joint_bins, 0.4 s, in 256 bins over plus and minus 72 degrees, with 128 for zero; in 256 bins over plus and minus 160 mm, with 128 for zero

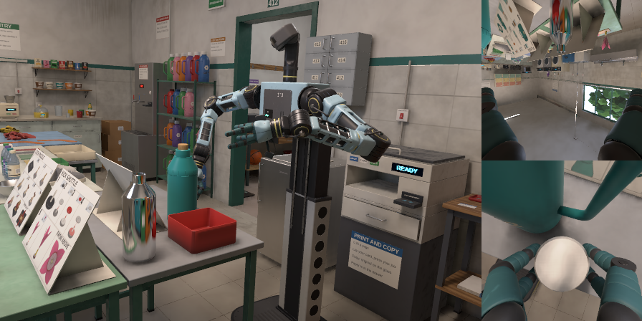R joints 58 73 -108 112 -145 29 -48, 392 -285 78, 37 19 -91, 45 -89 -1, 57, tips 19 -37 131, 19 37 131, -19 38 131, -19 -38 131. L joints -15 60 22 117 107 -40 -131, 523 301 437, 75 -61 -24, 63 78 -1, 112, tips 19 94 113, 19 -94 113, -19 -94 113, -19 94 113. Torso joints 861. Base. Camera 1119 1309 590, -53 -83 -19, -85 53 5

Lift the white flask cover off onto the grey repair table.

122 123 129 120 121 124 134 97 128 128 128 128 128 128 128 128 128 128 128 128 128 128 128 128 128 128 128 255 128 128 128 128 128 128 128 128 128 128 128 128 128 128 128 128
